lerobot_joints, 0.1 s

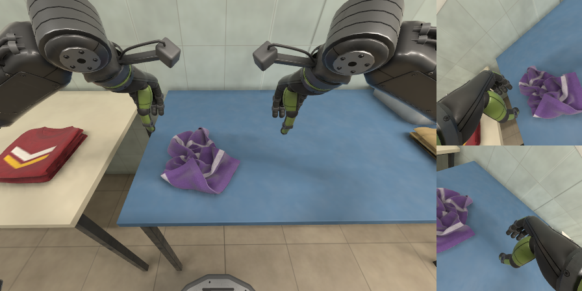R joints 98 44 -66 121 74 -103 71, 437 -150 999, -1 0 -100, 100 -1 -1, 47, tips 15 16 124, 21 78 126, 4 78 126, -13 78 122, -28 80 109. L joints 94 43 -61 120 72 -105 69, 441 148 1003, 0 -1 -100, -100 1 0, 47, tips 15 -16 124, 21 -78 125, 4 -78 125, -12 -78 121, -28 -80 110. Torso joints 278. Base. Head 0 45. Camera 103 -1 1249, 71 0 -71, 0 -100 0
{"right_j1.pos": 98.4, "right_j2.pos": 44.1, "right_j3.pos": -65.9, "right_j4.pos": 120.8, "right_j5.pos": 74.2, "right_j6.pos": -103.3, "right_j7.pos": 70.7, "right_grip.pos": 49, "right_thumb_x.pos": 15.1, "right_thumb_y.pos": 15.9, "right_thumb_z.pos": 124.5, "right_index_x.pos": 21.3, "right_index_y.pos": 77.9, "right_index_z.pos": 125.7, "right_middle_x.pos": 4.1, "right_middle_y.pos": 77.9, "right_middle_z.pos": 125.6, "right_ring_x.pos": -12.8, "right_ring_y.pos": 78.4, "right_ring_z.pos": 121.7, "right_little_x.pos": -28.1, "right_little_y.pos": 80.0, "right_little_z.pos": 109.5, "left_j1.pos": 94.4, "left_j2.pos": 43.0, "left_j3.pos": -60.7, "left_j4.pos": 120.2, "left_j5.pos": 72.1, "left_j6.pos": -105.5, "left_j7.pos": 68.6, "left_grip.pos": 49, "left_thumb_x.pos": 14.6, "left_thumb_y.pos": -15.9, "left_thumb_z.pos": 123.9, "left_index_x.pos": 21.1, "left_index_y.pos": -77.6, "left_index_z.pos": 125.4, "left_middle_x.pos": 4.1, "left_middle_y.pos": -78.0, "left_middle_z.pos": 125.1, "left_ring_x.pos": -12.4, "left_ring_y.pos": -78.1, "left_ring_z.pos": 121.3, "left_little_x.pos": -27.5, "left_little_y.pos": -80.0, "left_little_z.pos": 109.6, "t1.pos": 278.1, "forward.pos": 0.0, "left.pos": 0.0, "turn_left.pos": 0.0, "pan.pos": -0.1, "tilt.pos": 45.0}

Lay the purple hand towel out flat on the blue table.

{"right_j1.pos": 98.4, "right_j2.pos": 44.1, "right_j3.pos": -65.9, "right_j4.pos": 120.8, "right_j5.pos": 74.2, "right_j6.pos": -103.3, "right_j7.pos": 70.7, "right_grip.pos": 49, "right_thumb_x.pos": 15.2, "right_thumb_y.pos": 16.2, "right_thumb_z.pos": 124.4, "right_index_x.pos": 21.3, "right_index_y.pos": 77.9, "right_index_z.pos": 125.7, "right_middle_x.pos": 4.1, "right_middle_y.pos": 77.9, "right_middle_z.pos": 125.6, "right_ring_x.pos": -12.8, "right_ring_y.pos": 78.5, "right_ring_z.pos": 121.7, "right_little_x.pos": -28.0, "right_little_y.pos": 80.2, "right_little_z.pos": 109.5, "left_j1.pos": 94.3, "left_j2.pos": 43.0, "left_j3.pos": -60.7, "left_j4.pos": 120.2, "left_j5.pos": 72.1, "left_j6.pos": -105.4, "left_j7.pos": 68.4, "left_grip.pos": 49, "left_thumb_x.pos": 14.6, "left_thumb_y.pos": -16.8, "left_thumb_z.pos": 123.9, "left_index_x.pos": 21.1, "left_index_y.pos": -77.5, "left_index_z.pos": 124.6, "left_middle_x.pos": 4.1, "left_middle_y.pos": -77.0, "left_middle_z.pos": 125.1, "left_ring_x.pos": -12.3, "left_ring_y.pos": -78.2, "left_ring_z.pos": 121.3, "left_little_x.pos": -27.5, "left_little_y.pos": -80.1, "left_little_z.pos": 109.6, "t1.pos": 278.1, "forward.pos": 0.0, "left.pos": 0.2, "turn_left.pos": 0.0, "pan.pos": -0.1, "tilt.pos": 45.0}
